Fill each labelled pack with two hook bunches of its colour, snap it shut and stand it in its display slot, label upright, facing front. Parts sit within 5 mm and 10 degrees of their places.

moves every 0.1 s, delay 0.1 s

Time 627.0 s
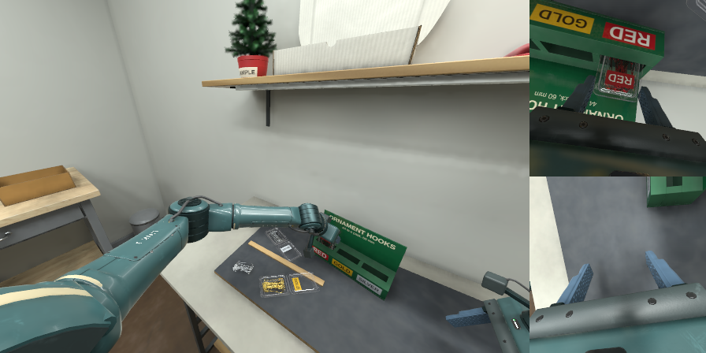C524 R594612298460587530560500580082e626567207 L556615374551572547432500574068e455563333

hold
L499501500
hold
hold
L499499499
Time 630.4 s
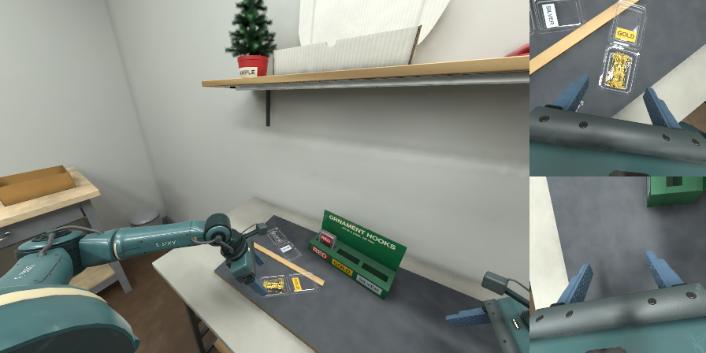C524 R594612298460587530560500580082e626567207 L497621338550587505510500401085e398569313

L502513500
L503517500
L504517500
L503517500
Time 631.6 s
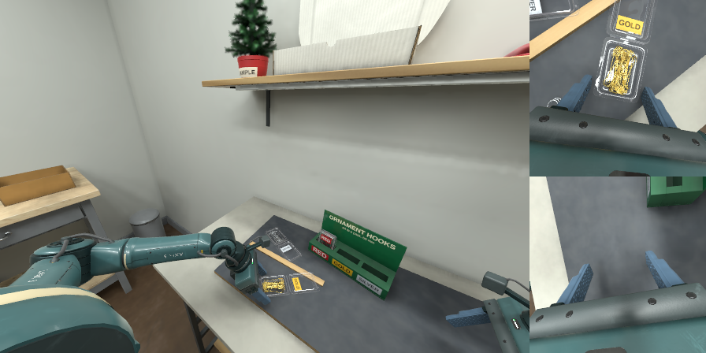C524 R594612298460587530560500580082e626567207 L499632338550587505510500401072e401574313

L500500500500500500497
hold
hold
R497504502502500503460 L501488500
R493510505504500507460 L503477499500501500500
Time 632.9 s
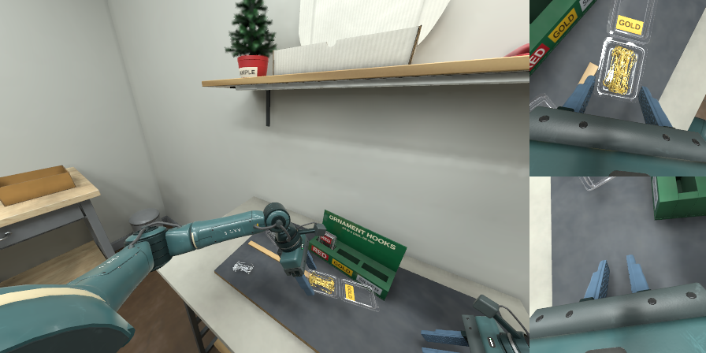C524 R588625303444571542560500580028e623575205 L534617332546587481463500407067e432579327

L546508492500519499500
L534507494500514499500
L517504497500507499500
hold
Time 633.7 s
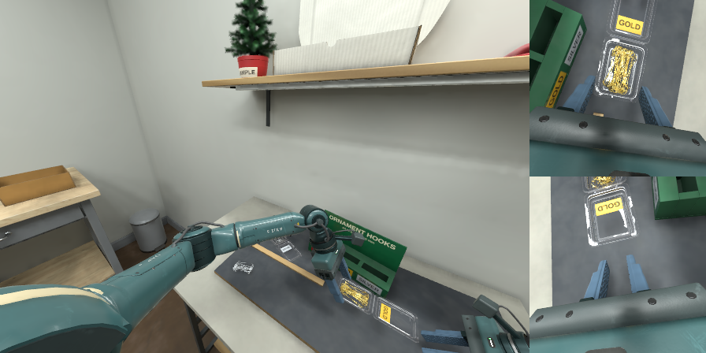C524 R588625303444571542560500580028e623575205 L552620329540586470440500420067e458579328

R487511512e497507514
R483504514501499500500e497506515 L500501500
R484499512 L500504500
R490495508 L500509500
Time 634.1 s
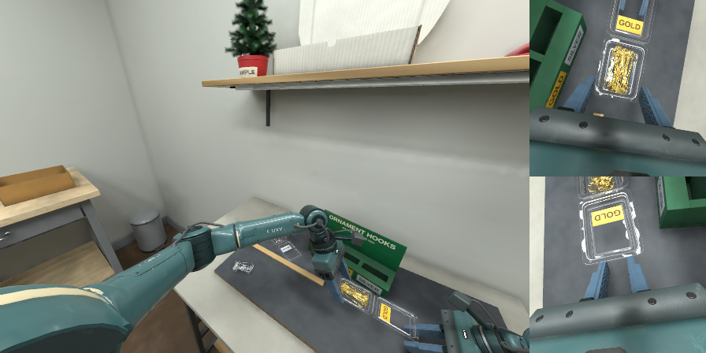C524 R582629308443571542559500581028e622578211 L552620329541586470440500420067e457579328

R494489504 L500514500
R496485503 L500517500
R496482504 L500517500
R494479505 L500515500
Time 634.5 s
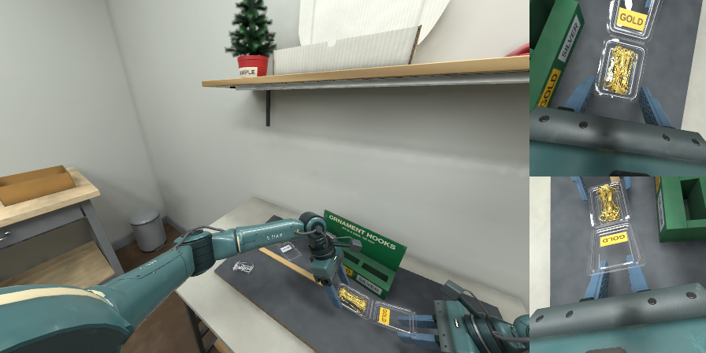C524 R579622310443571542559500580028e622577214 L552628329541586470440500420067e458582326

R489478508 L500512500
R484478512 L500508500
R479481515 L500504500
R476485518
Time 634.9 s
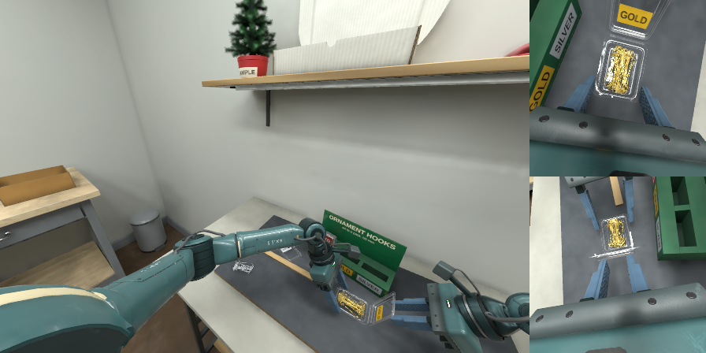C524 R573614314443571542559500581028e622576217 L552631329541586470440500420067e458583325

R474491519
R474496519
R475501518
R478505516 L500500500500500501515
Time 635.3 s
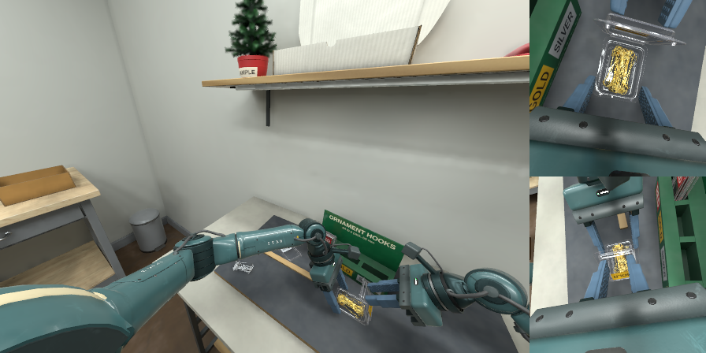C524 R562611322443571542559500580028e619577228 L552631329541586470440500420067e458584325

R482509513
R487510509 L500499501
R490511507 L498494502
R492511506 L495488504
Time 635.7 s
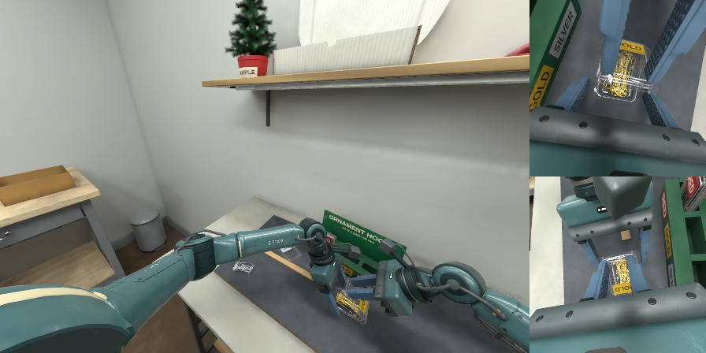C524 R555615328443571542559500580028e614581236 L552630329540587470440500420082e458583326

R493511504 L490481507
R494512504 L487474509
R495513503 L487471510
R496514502 L487472509
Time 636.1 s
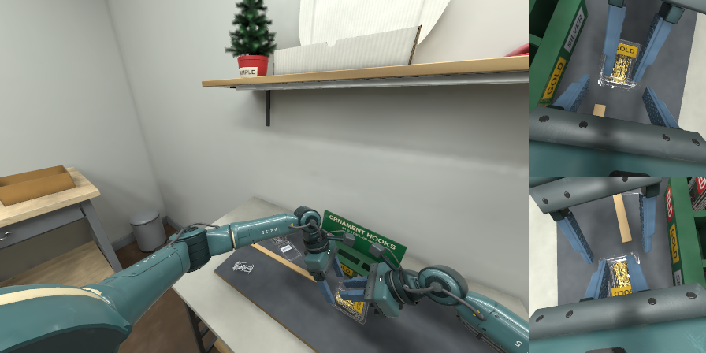C524 R552620330443571542559500580028e613583238 L548622332540587470440500420082e455580328

R498512502 L490478507500500500500
R499509501 L494485505
R499506501 L497493503
R500505500 L499498501
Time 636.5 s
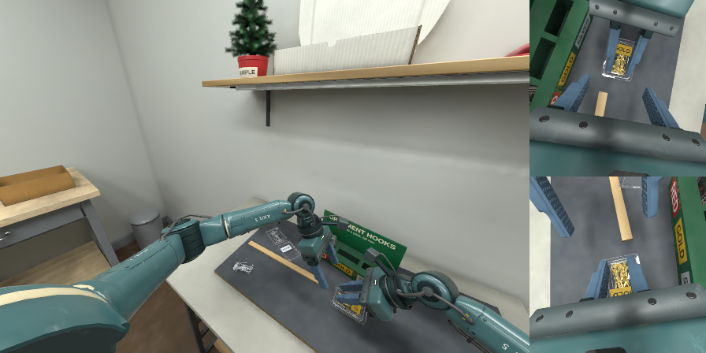C524 R551624331443571542560500580028e611585239 L544613335540587470441500420082e451575330

R500505500
R500507500
hold
hold
hold
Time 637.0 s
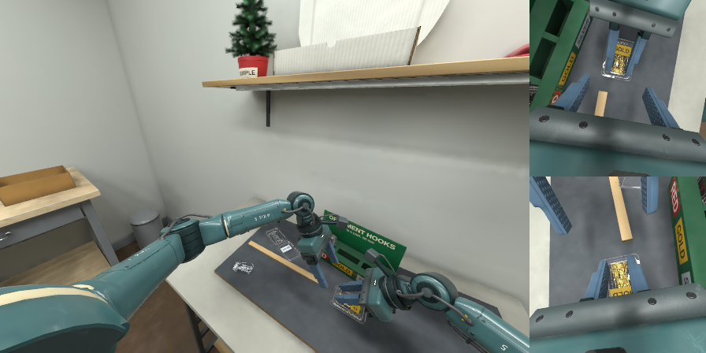C524 R551625331443570543560500580028e611585239 L544613336540587470440500420082e451575330

hold
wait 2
R504500496
R510493492499500499540
R520488486500500499540
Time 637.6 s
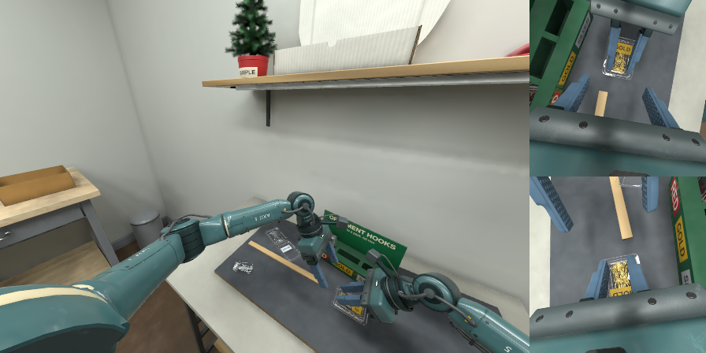C525 R553623329443571542560500580029e612584236 L544613335540587470440500420082e451575330

R527489481500500500540 L500500500
R526496481500500500540
R520502486500500500538
R511503492
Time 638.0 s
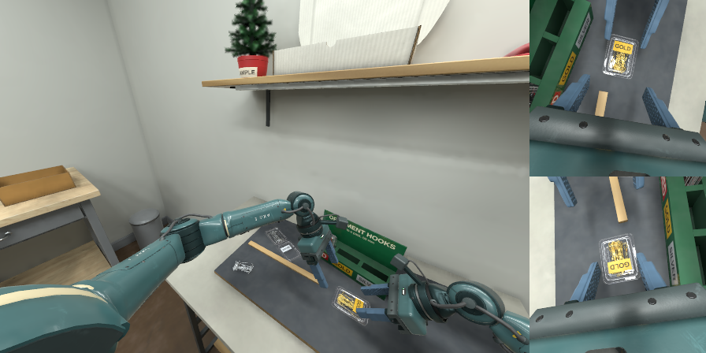C524 R563621322443571542560500580065e617581227 L544613335540587470440500420082e451575330

L500500500
hold
hold
R500500500
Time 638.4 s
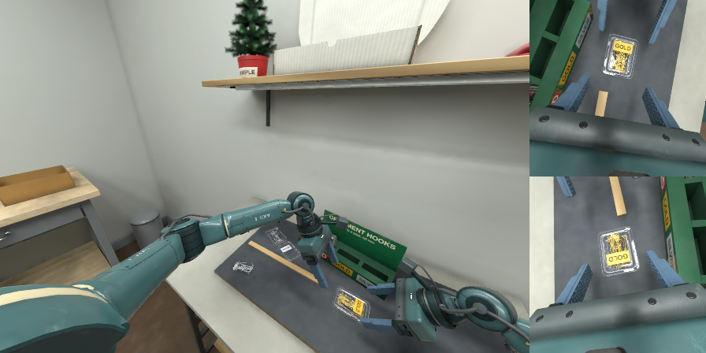C524 R564621321443571542560500580085e618581226 L544613335540587470440500420082e451575330

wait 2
R498508501
R497516502
R496520503
R496517503
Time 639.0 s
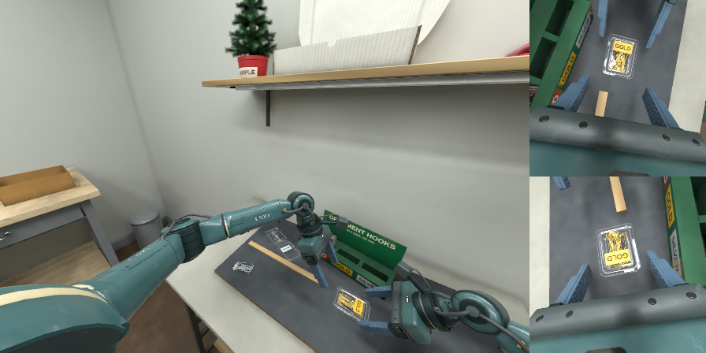C524 R564626322443571542560500580085e617583227 L544613335540587470440500420082e451575330

R497511501
hold
hold
R501500500500500500481
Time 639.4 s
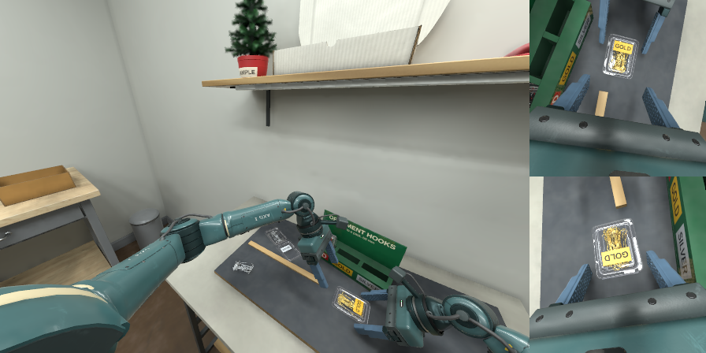C524 R563630322443571542560500580085e615585228 L544613335540587470440500420082e451575330

hold
hold
hold
R500500500500500500496
